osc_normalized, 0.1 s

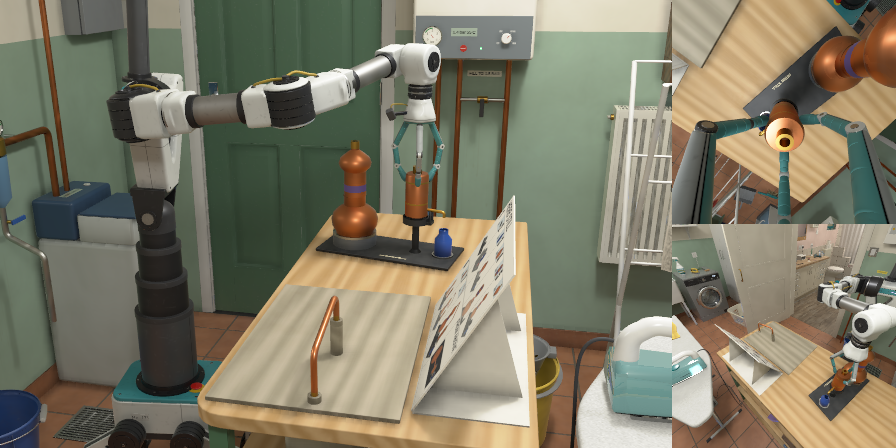R 701 -62 1027, 0 1 -100, 0 100 1, 52, tips 0 -32 198, 29 16 199, -28 16 199. Base. Camera 624 -1845 1522, -7 94 -33, 100 7 -1

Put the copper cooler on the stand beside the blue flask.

[0.004, 0.002, -0.015, 0.000, 0.000, 0.000, 0.58, 0.000, 0.000, 0.000, 0.000, 0.000, 0.000, 0.000, 0.000, 0.000, 0.000, 0.000, 0.000]
